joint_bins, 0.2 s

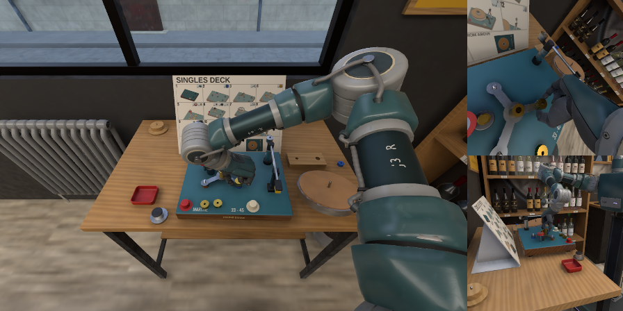R joints 107 28 -118 111 -92 102 -14, 462 -129 882, 0 0 -100, 5 -100 0, 17, tips 15 24 124, 15 69 125, 7 44 69, -10 40 61, -22 40 54. Torso joints 623. Base. Camera 132 -23 1346, 68 -18 -71, -26 -97 0

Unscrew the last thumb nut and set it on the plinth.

129 121 123 96 176 129 180 47 128 128 128 128 128 128 128 128 128 128 127 128 128 128 131 127 128 128 128
